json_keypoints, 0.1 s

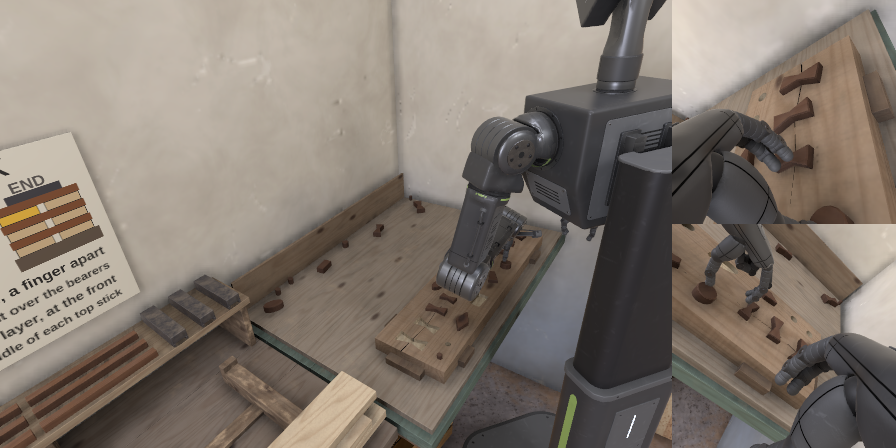R 271 -213 154, 4 2 -100, 86 50 5, 50, tips 13 8 104, 20 70 105, 5 71 106, -9 34 56, -18 33 50. L 355 -27 92, 6 -3 -100, -89 44 -7, 50, tips 12 -8 104, 20 -70 105, 5 -71 105, -8 -34 56, -18 -33 50. Base. Camera -579 680 837, 86 -17 -47, -25 -96 -11
{"right": {"points": [266.5, -215.6, 274.3, 240.9, -230.7, 152.8, 301.7, -195.3, 156.0], "thumb": [13.0, 7.7, 104.2], "index": [20.0, 70.4, 105.2], "middle": [5.0, 71.0, 105.5], "ring": [-8.6, 34.0, 55.7], "little": [-18.3, 32.7, 50.3]}, "left": {"points": [348.2, -23.9, 211.7, 324.1, -11.7, 89.7, 386.7, -42.6, 94.3], "thumb": [12.2, -7.7, 104.2], "index": [20.2, -70.0, 104.8], "middle": [4.8, -70.7, 105.1], "ring": [-8.4, -33.8, 55.5], "little": [-17.6, -33.0, 49.8]}, "base": [0.0, 0.0, 0.000]}

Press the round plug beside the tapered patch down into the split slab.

{"right": {"points": [266.3, -215.5, 274.2, 240.8, -230.6, 152.7, 301.6, -195.3, 155.9], "thumb": [12.7, 8.2, 104.6], "index": [20.0, 70.6, 105.2], "middle": [4.9, 71.1, 105.5], "ring": [-8.7, 34.0, 55.8], "little": [-18.1, 32.7, 50.4]}, "left": {"points": [347.4, -24.1, 209.4, 323.3, -11.9, 87.3, 385.9, -42.8, 91.9], "thumb": [12.3, -8.0, 104.2], "index": [20.2, -69.6, 104.8], "middle": [4.8, -70.4, 105.1], "ring": [-8.5, -34.0, 54.9], "little": [-17.9, -32.8, 49.6]}, "base": [0.1, 0.2, 0.000]}
